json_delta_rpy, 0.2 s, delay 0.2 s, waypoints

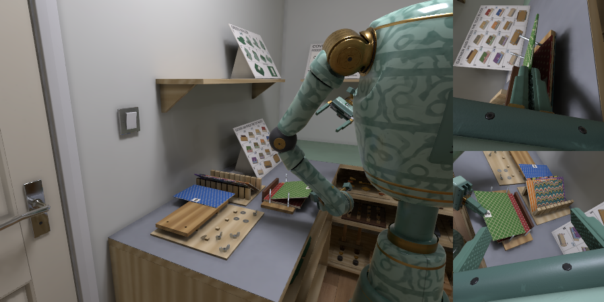R 469 151 330, -39 77 -50, 56 63 54, 110. L 301 233 72, 97 21 -15, -10 -23 -97, 4. Base. Camera -780 484 507, 96 9 -25, 10 -100 0

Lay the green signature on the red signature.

{"right": {"position": {"x": 0.5, "y": 0.7, "z": -0.6}, "rotation": {"roll": -0.2, "pitch": -0.1, "yaw": 0.2}}, "left": {"position": {"x": 3.6, "y": 8.7, "z": -2.6}, "rotation": {"roll": 0.2, "pitch": -0.1, "yaw": 0.0}, "grip": 0.40}, "base": {"forward": 0.2, "left": 0.2, "turn_left": -0.1}}
